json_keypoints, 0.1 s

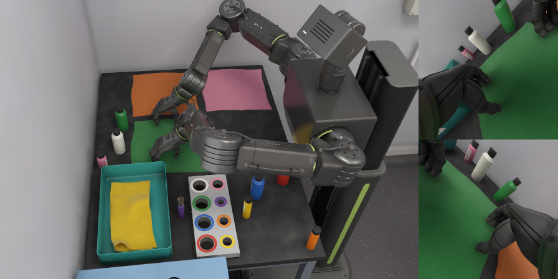R 502 -249 20, 0 0 -100, 100 -5 0, 50, tips 13 8 105, 18 71 105, 3 71 105, -11 71 102, -23 73 92. L 512 -89 19, 0 0 -100, -100 5 0, 50, tips 13 -8 104, 18 -70 105, 3 -71 105, -10 -71 103, -23 -73 92. Base. Camera 505 853 1107, -10 -68 -73, -99 12 3
{"right": {"points": [502.7, -249.3, 139.6, 467.2, -247.1, 19.7, 537.5, -250.9, 19.4], "thumb": [12.6, 7.7, 104.6], "index": [17.8, 70.6, 105.2], "middle": [3.1, 70.8, 105.4], "ring": [-10.7, 71.0, 102.4], "little": [-23.1, 72.8, 91.8]}, "left": {"points": [511.6, -89.4, 139.0, 476.6, -87.4, 19.0, 546.9, -91.2, 19.1], "thumb": [12.7, -7.5, 104.5], "index": [17.9, -70.4, 105.3], "middle": [3.4, -70.7, 105.5], "ring": [-10.3, -71.3, 102.6], "little": [-22.9, -72.6, 92.1]}, "base": [0.0, 0.0, 0.000]}

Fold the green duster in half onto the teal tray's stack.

{"right": {"points": [502.7, -249.2, 136.6, 467.4, -246.9, 16.8, 537.3, -250.7, 16.5], "thumb": [12.7, 7.8, 104.6], "index": [17.8, 70.8, 105.2], "middle": [3.1, 70.9, 105.4], "ring": [-10.7, 71.2, 102.4], "little": [-23.0, 72.1, 91.9]}, "left": {"points": [511.6, -89.2, 136.2, 476.8, -87.2, 16.2, 546.7, -91.0, 16.3], "middle": [3.4, -70.8, 105.4], "ring": [-10.3, -70.6, 102.5], "little": [-22.9, -72.2, 92.1]}, "base": [0.1, 0.0, 0.000]}
